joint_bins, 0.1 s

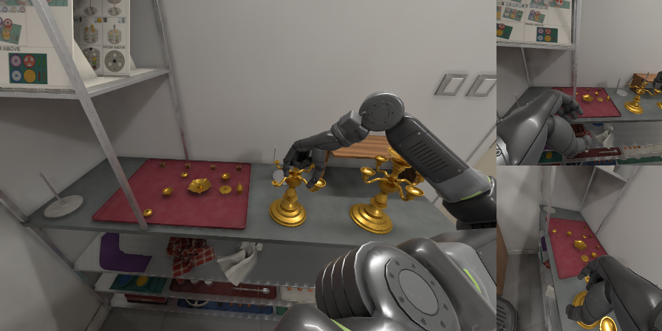R joints 109 122 -71 127 111 -83 14, 221 -433 293, 0 26 -97, 100 0 0, 34, tips 15 13 124, 16 81 126, 6 44 74, -10 40 66, -22 39 60. L joints 82 56 -55 100 122 -63 17, 437 122 365, -30 -63 -71, -78 59 -20, 40, tips 15 -20 124, 21 -74 125, 4 -74 125, -12 -75 122, -27 -77 109. Torso joints 323. Base. Head -47 33. Camera 61 -66 583, 56 -61 -56, -73 -68 1

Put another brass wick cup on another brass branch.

128 127 128 128 128 128 128 90 128 127 128 128 128 128 128 128 128 128 128 128 128 128 128 128 128 128 128 128 128 128 105 128 128 128 128 128 128 128 128 128 128 128 128 128 128 128 128 128 128 128 128 128
